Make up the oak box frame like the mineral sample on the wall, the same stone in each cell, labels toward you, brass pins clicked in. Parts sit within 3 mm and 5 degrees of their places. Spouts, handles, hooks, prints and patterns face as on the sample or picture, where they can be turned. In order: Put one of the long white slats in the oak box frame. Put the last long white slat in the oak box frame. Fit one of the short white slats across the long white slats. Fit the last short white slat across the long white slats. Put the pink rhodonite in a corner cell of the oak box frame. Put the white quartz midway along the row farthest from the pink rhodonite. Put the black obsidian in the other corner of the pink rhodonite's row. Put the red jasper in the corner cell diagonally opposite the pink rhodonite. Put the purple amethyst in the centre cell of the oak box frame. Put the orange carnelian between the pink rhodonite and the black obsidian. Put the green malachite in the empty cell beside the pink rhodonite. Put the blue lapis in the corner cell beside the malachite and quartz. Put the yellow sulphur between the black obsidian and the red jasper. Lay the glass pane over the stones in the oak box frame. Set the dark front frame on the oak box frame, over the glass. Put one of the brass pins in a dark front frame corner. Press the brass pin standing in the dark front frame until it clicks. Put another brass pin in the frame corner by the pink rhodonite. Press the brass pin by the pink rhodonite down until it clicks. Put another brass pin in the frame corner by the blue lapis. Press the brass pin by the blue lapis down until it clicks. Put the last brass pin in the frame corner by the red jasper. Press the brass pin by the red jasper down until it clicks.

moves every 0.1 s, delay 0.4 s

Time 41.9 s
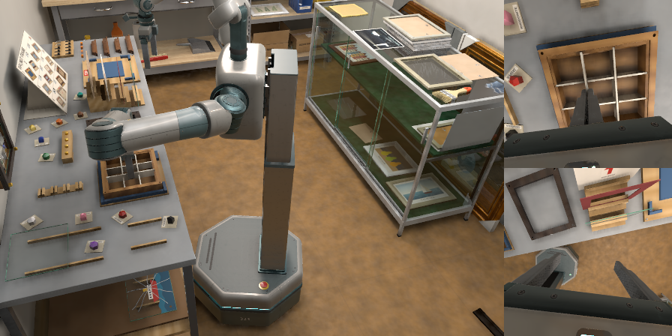C539 R390740739500600500506500600128e459643780 L388791596500600500471500596003e400693518

L501499500
hold
hold
hold
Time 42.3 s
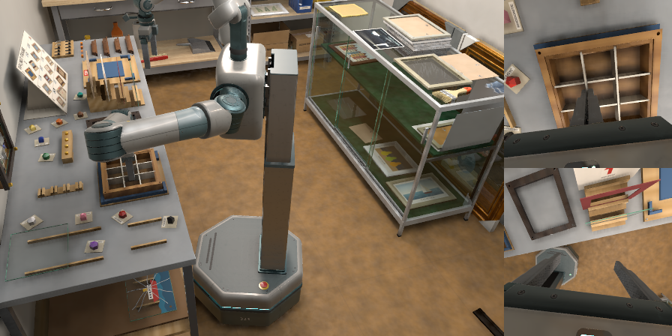C539 R390740739500600500506500600128e459643780 L388794596500600500471500596003e400694518

hold
hold
L501499499500500500517
hold
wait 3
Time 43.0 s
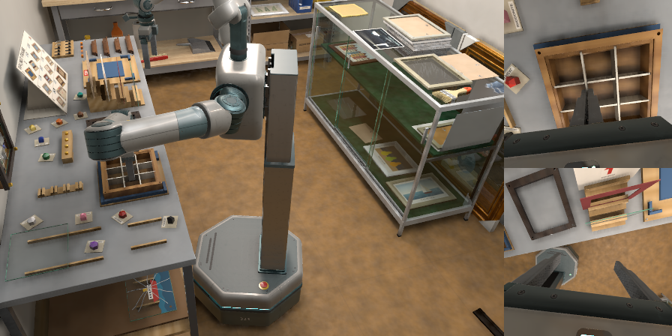C539 R390740739500600500506500600128e459643780 L388794596500600500471500596003e400693519

L501492500
L501480500500500500518
L495471492500507500500
L486470479500519500500
L477479464500531500500
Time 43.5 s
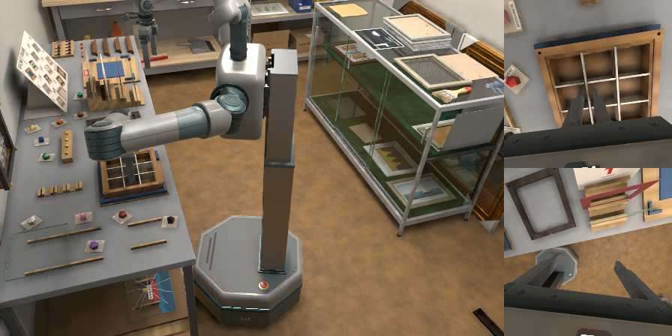C539 R390740739500600500506500600128e459643780 L388794596500600500471500596020e400693518

L471489455500539500500
L468496450500543500500
L467499450500545500500e523508476
L467499450500546501500e520507481
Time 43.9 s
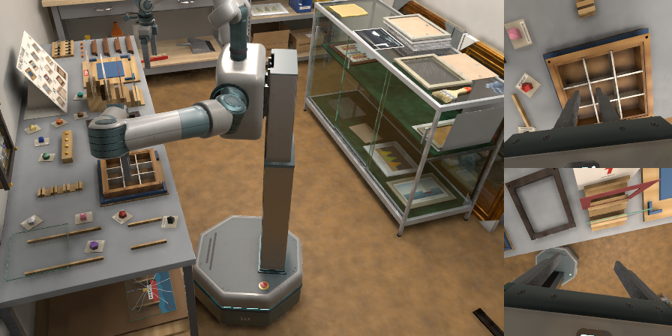C539 R390740740500600500506500600128e459643780 L385785592500600500484500599038e404689515

L467499450499546501500e517506484
L467499450499546501500e514507487
L466499449499547501500e511508490
L467500450499546501500e508506493
